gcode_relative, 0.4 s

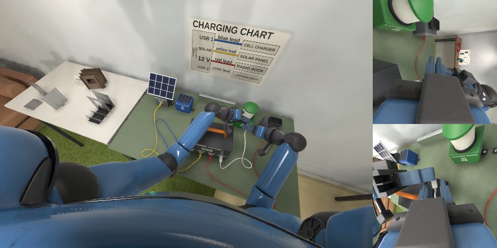R 515 -240 213, 60 47 -65, 17 -87 -47, 28. L 546 -233 226, 17 -87 -47, -29 -50 81, 6. Base. Camera 99 12 829, 53 9 -84, 17 -99 0

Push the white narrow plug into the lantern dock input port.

T1 G91 G1 X-0.6 Y-0.1 Z-0.1 A0.0 B0.0 C0.0 S0.0
T2 G91 G1 X0.0 Y0.0 Z0.0 A0.0 B0.0 C0.0 S28.5
